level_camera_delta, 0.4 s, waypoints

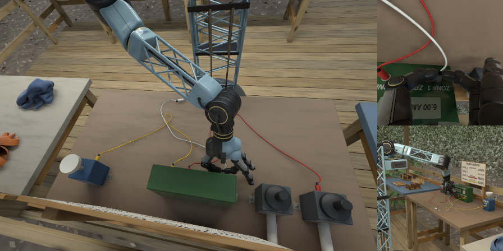R 47 647 163, 0 91 -41, 99 -4 -10, 7, tips 0 -17 159, 30 107 171, 0 13 160, -30 96 176. Camera 698, -11 86 50, 99 13 0

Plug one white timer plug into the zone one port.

R499500494500500500493t500517489i500502499m500474483
